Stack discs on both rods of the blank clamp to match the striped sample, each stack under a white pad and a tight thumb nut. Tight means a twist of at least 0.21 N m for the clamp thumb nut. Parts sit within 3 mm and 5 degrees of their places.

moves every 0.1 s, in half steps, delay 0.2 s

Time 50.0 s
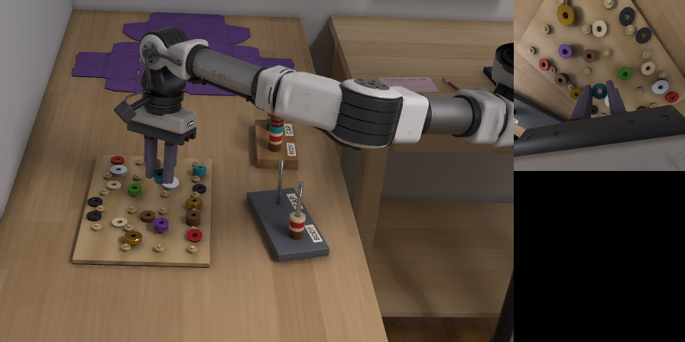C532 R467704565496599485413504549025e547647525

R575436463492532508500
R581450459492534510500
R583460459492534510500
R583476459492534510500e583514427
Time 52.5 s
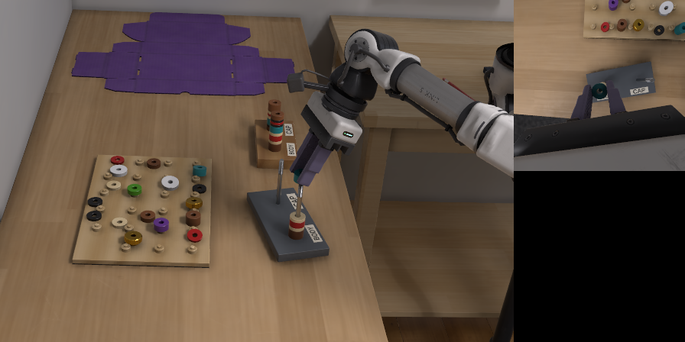C532 R523689543460591487469500595025e608650486

R500544500
R502552500
R500558500
R500556502
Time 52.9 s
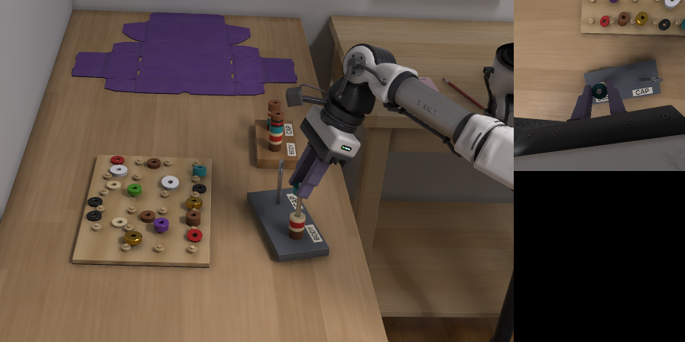C532 R523698543460591487469500595025e608653485

R500540502
R500522500500500500514
R500508500500500500510
hold
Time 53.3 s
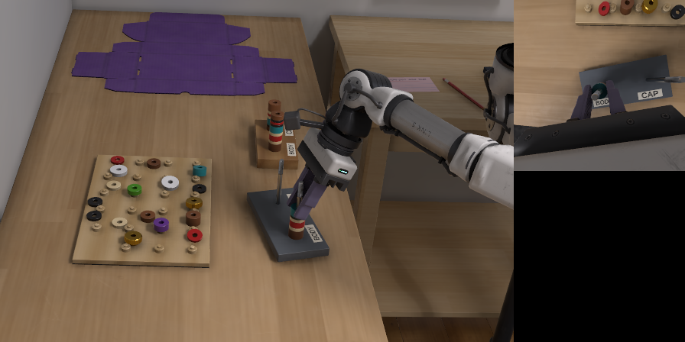C532 R523706543460591486469500595025e608657485

hold
hold
hold
hold
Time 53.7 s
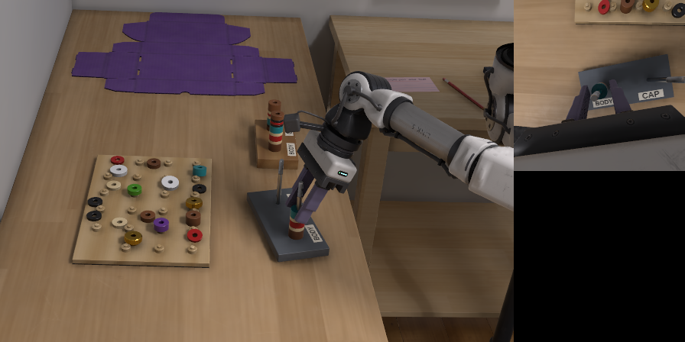C532 R523706543460591486469500595035e608657485

hold
R500478500
R500452500
R500420498
R496402498500498500500
R472404501500492500500
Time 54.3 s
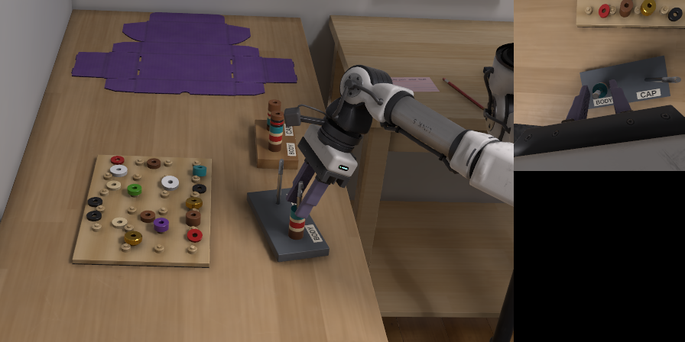C532 R523700543460591487469500595035e608653485

R444422504500482500500
R414456507500472500500
R396486508500466500500
R386504510500464500500
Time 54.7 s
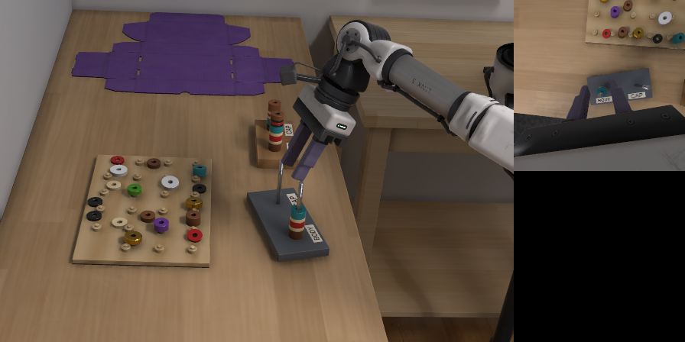C532 R516682544461591484461500592035e598643490

R384508510498464500500
R386514510498464500500
R386520510498464502500
R388528510500464502500
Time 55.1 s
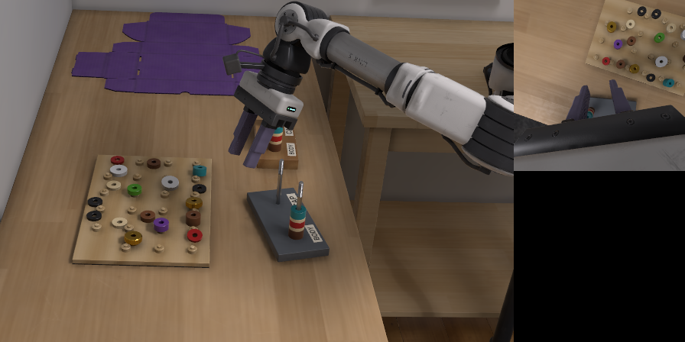C532 R494682545467591475440501580035e576637501

R390534510500464502500
R394544508500466502500
R394550508498466502500
R398558508498468502500
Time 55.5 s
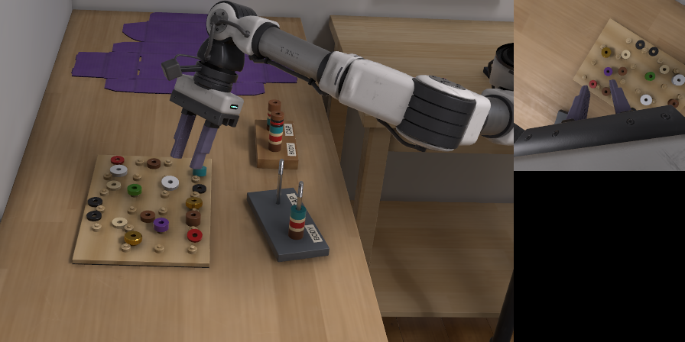C532 R472688548474591468422500563035e557640515

R400562510498468502500
R402564511498470502500
R406562509498472502500
R424552507498476502500
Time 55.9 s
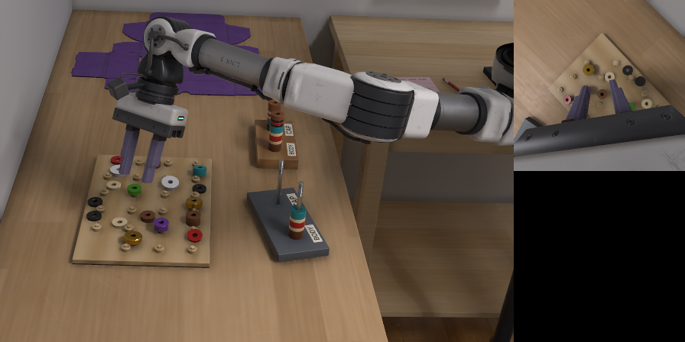C532 R454697549481591463411500546035e544647528

R446538504498482502500
R472520501
hold
R498504498
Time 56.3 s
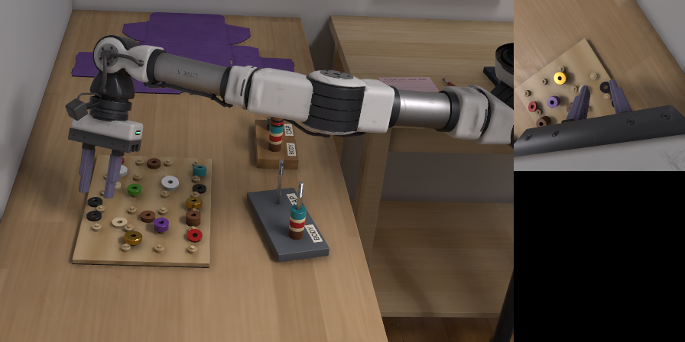C532 R439707551488591460405500530035e533657549

R498502498500500500500
hold
hold
hold
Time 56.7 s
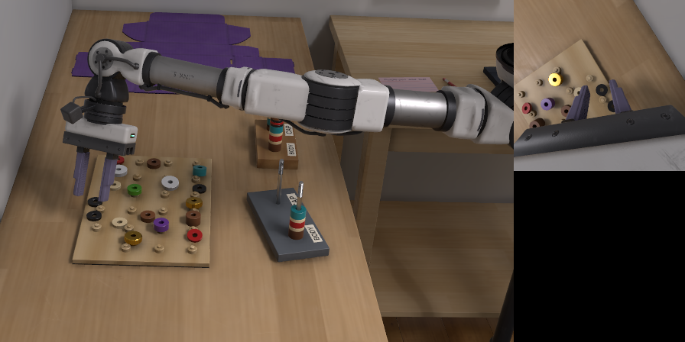C532 R437708551488591459404500529035e532658552

hold
R502514500
R504526502
R504540502
R502542502
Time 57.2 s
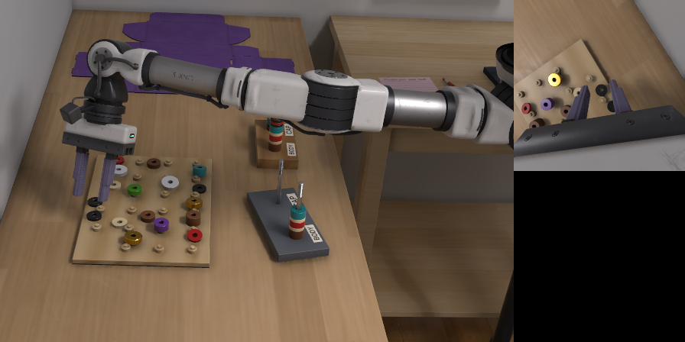C532 R438709551488591459404500529035e532659551

R500536500
R500526500
R500514500
hold
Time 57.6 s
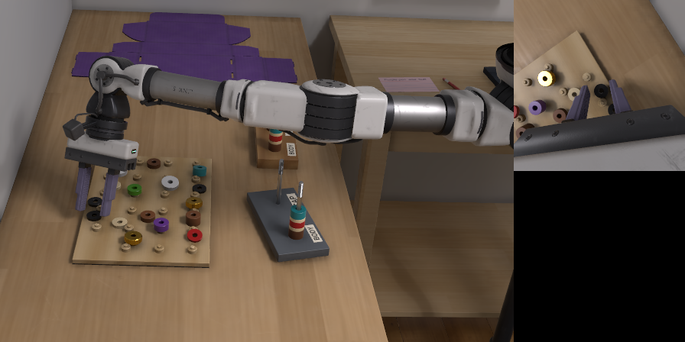C532 R438716551488591459404500529035e532661550

R500500500500500500483
hold
hold
hold
hold
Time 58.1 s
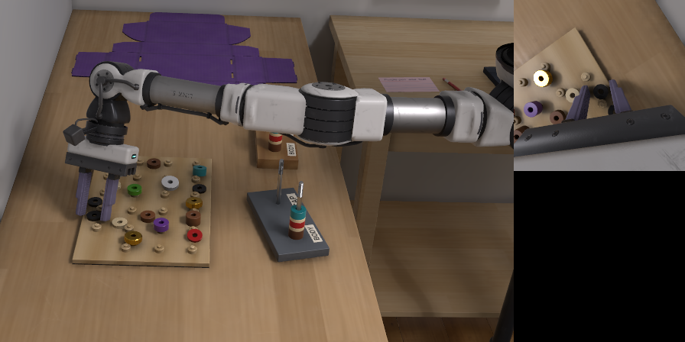C532 R438718551488591459404500529035e532662550

hold
R500498502
R500482500
R500464500
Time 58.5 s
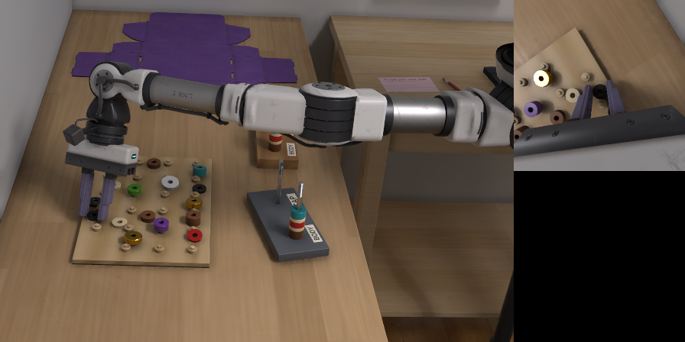C532 R438718551488591459404500529025e532662550

R500454500
R500460500
R500474500
hold
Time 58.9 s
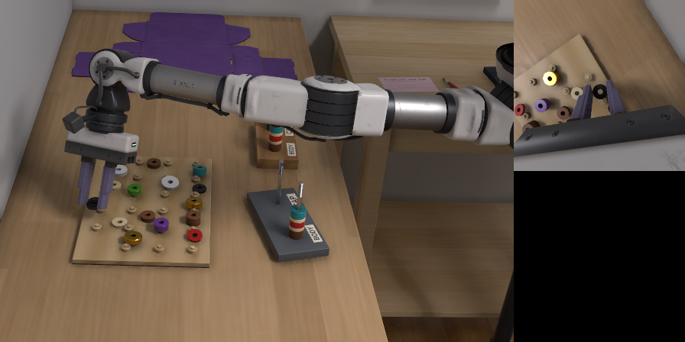C532 R438711551488591459404500529025e532660551

hold
hold
hold
R516490497500506500500
R536478495500512500500
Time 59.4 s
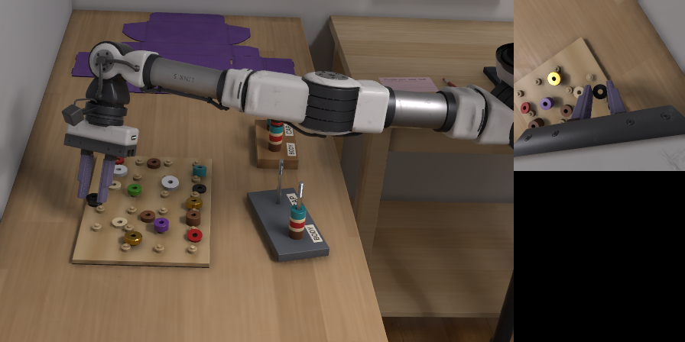C532 R438709551488591459404500529025e532658551

R562460490500522500500
R580450489502528498500
R593446485502532498500e570452388
R595444485502532498500e576460399
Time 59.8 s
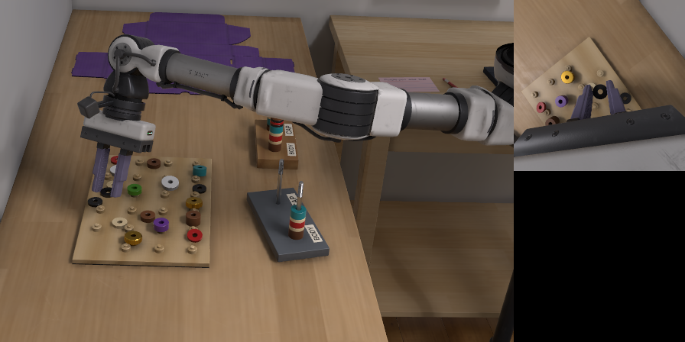C532 R448702549482590461409500542025e540650534

R597446487500532498500
R599450487500532498500
R602460488502534498500
R605466486502536498500
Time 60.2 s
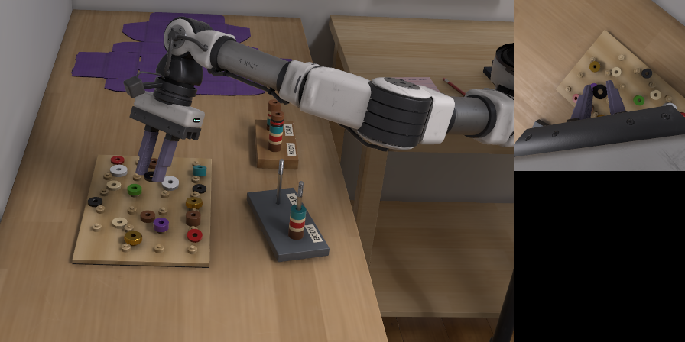C532 R465693547475590465419500558025e552644519

R607476486502538498500
R607482486500538500500
R608492488500538500500
R608498488500536498500
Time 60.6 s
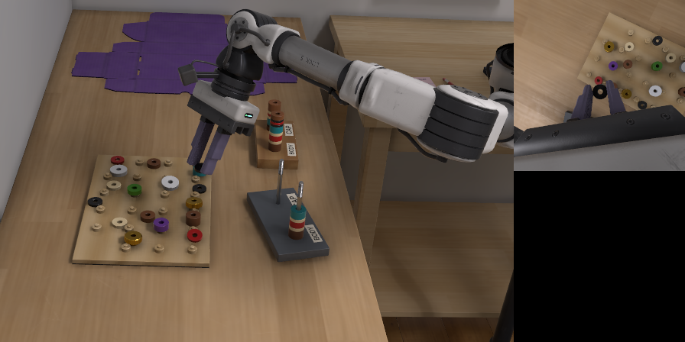C532 R488687544466590474438500579025e576639501

R608502488502536498500
R604502488502536498500
R584502489500530500500
R560500494500520500500e563528478
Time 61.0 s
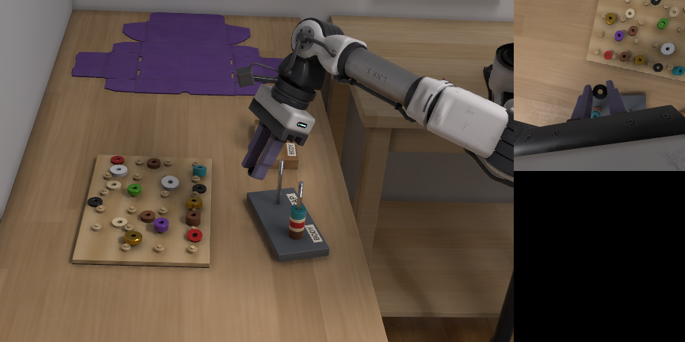C532 R509687542461590483460500592025e597642490

R530502497500510498500
R512502498
hold
hold
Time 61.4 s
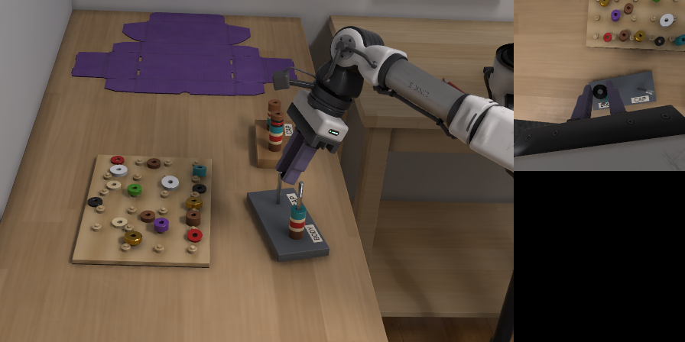C532 R517687541460591486468500595025e606646488

R512502504
R524504509
R530506509
R526510507
R514514504
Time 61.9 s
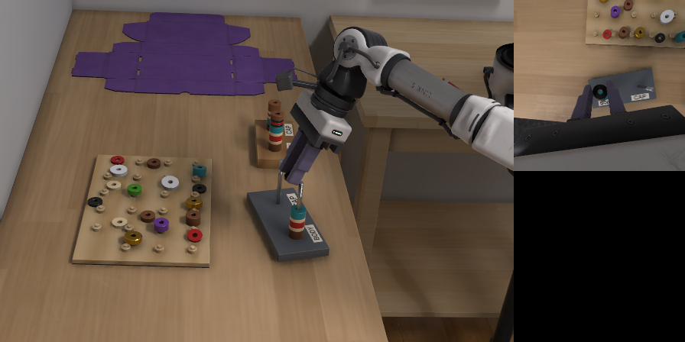C532 R519687542460591486468500595025e607646487

R504516502
R500522502
R500534500
R500554500
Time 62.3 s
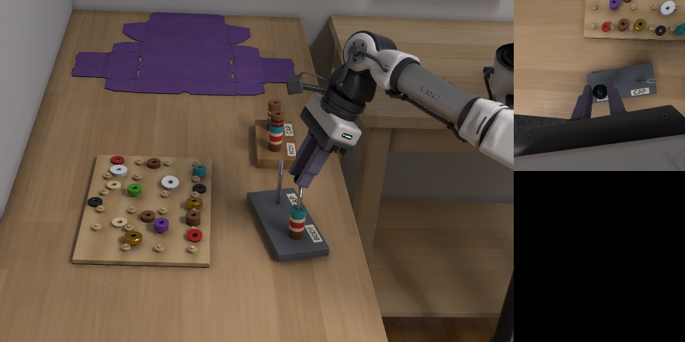C532 R523690543460591486468500595025e609647487

R500566500
R500552502
R502528502500500500515
R502510500500500500510
